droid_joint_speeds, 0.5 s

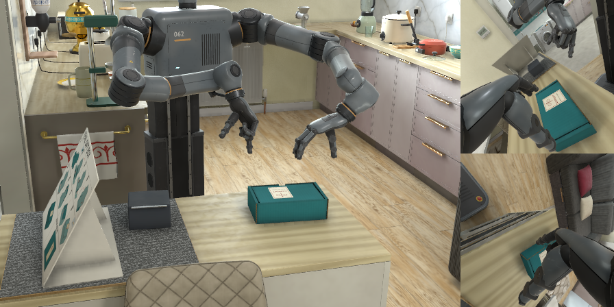R joints 61 36 -87 132 33 -90 10, 386 18 1066, 46 -50 -73, 12 85 -51, 71, tips 17 -13 122, 29 105 124, 6 44 75, -13 40 66. L joints 64 50 -62 68 125 -79 -84, 599 167 1074, -6 -12 -99, 28 95 -13, 96, tips 17 13 122, 29 -105 124, 6 -106 125, -18 -107 121. Torso joints 829. Base. Camera 1988 -835 1686, -84 43 -34, 46 89 0

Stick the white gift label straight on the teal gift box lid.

done
